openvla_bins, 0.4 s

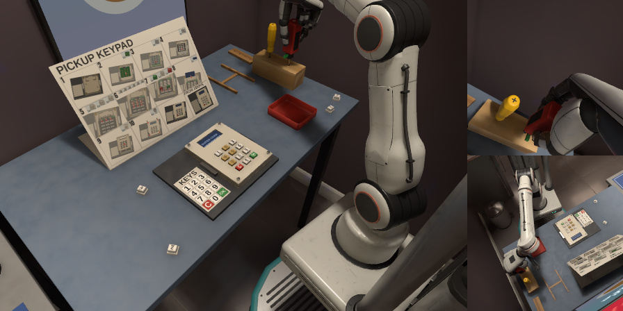R 201 -402 1083, 0 71 70, 73 -48 49, 36, tips 23 37 176, 33 94 178, 9 94 178, -14 61 79, -31 59 72. Base. Camera 1542, 1 -69 -73

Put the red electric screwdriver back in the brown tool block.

128 130 129 128 128 128 72 126 100 137 130 142 132 129 142 133 128 128 128 128 128 128 128 128 128
